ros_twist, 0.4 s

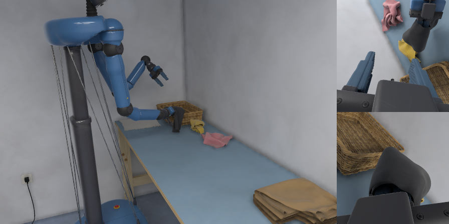R 580 36 175, 84 52 -16, 48 -57 66, 8. L 531 107 396, 36 -62 -70, -34 60 -72, 60. Base. Camera -389 -1885 788, 41 87 -28, 90 -44 -5

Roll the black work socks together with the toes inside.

right_twist: {linear: {x: -0.001, y: -0.001, z: -0.018}, angular: {x: -0.51, y: -0.21, z: 0.11}}
right_gripper: {position: 0.000}
left_twist: {linear: {x: 0.000, y: 0.000, z: 0.000}, angular: {x: 0.00, y: 0.00, z: 0.00}}
left_gripper: {position: 0.060}
cmd_vel: {linear: {x: 0.000, y: 0.000}, angular: {z: 0.000}}
